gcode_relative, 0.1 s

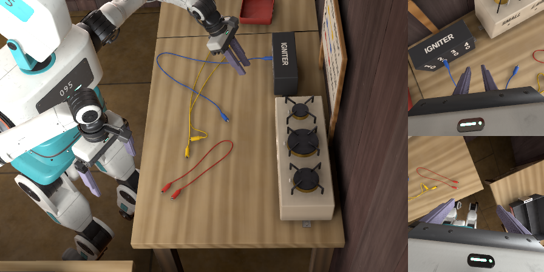R 422 -126 317, 0 0 -100, 0 -100 0, 128. L 404 504 99, 46 9 -88, 19 -98 -1, 32. Base. Camera 1108 -529 1430, -40 44 -80, 82 56 -10

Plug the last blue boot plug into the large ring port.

T2 G91 G1 X2.2 Y-22.9 Z-1.1 A0.2 B0.7 C-5.0 S31.6
